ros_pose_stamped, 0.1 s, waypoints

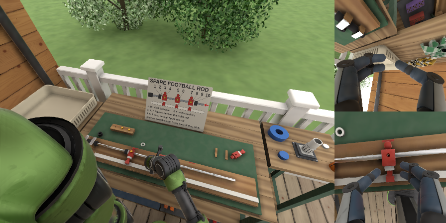R 368 238 72, 33 8 -94, 23 -97 0, 41, tips 0 -30 145, 12 29 146, -12 29 146. L 150 689 184, 22 60 -77, -94 35 0, 18, tips 0 18 129, 12 -17 131, -12 -17 131. Base. Head 29 47. Camera 101 39 837, 60 33 -73, 48 -88 0
right_pose: {position: {x: 0.3683, y: 0.2380, z: 0.0719}, orientation: {x: -0.978, y: -0.112, z: -0.173, w: 0.020}}
right_gripper: {position: 0.0415}
right_thumb: {thumb_x: 0.0000, thumb_y: -0.0298, thumb_z: 0.1453}
right_index: {index_x: 0.0115, index_y: 0.0290, index_z: 0.1462}
right_middle: {middle_x: -0.0115, middle_y: 0.0286, middle_z: 0.1462}
left_pose: {position: {x: 0.1497, y: 0.6889, z: 0.1839}, orientation: {x: -0.538, y: 0.771, z: 0.194, w: 0.281}}
left_gripper: {position: 0.0182}
left_thumb: {thumb_x: 0.0000, thumb_y: 0.0182, thumb_z: 0.1294}
left_index: {index_x: 0.0115, index_y: -0.0173, index_z: 0.1307}
left_middle: {middle_x: -0.0115, middle_y: -0.0169, middle_z: 0.1308}
base: {forward: 0.0000, left: 0.0000, turn_left: 0.000}
head: {pan: 0.498, tilt: 0.819}

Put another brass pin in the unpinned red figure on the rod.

right_pose: {position: {x: 0.3671, y: 0.2184, z: 0.1046}, orientation: {x: -0.979, y: -0.112, z: -0.172, w: 0.019}}
right_thumb: {thumb_x: 0.0000, thumb_y: -0.0299, thumb_z: 0.1452}
right_index: {index_x: 0.0115, index_y: 0.0291, index_z: 0.1460}
right_middle: {middle_x: -0.0115, middle_y: 0.0287, middle_z: 0.1461}
left_pose: {position: {x: 0.1502, y: 0.6892, z: 0.1840}, orientation: {x: -0.538, y: 0.771, z: 0.194, w: 0.281}}
left_gripper: {position: 0.0192}
left_thumb: {thumb_x: 0.0000, thumb_y: 0.0184, thumb_z: 0.1298}
left_index: {index_x: 0.0115, index_y: -0.0174, index_z: 0.1307}
left_middle: {middle_x: -0.0115, middle_y: -0.0162, middle_z: 0.1310}
base: {forward: 0.0001, left: -0.0006, turn_left: 0.000}
head: {pan: 0.491, tilt: 0.824}
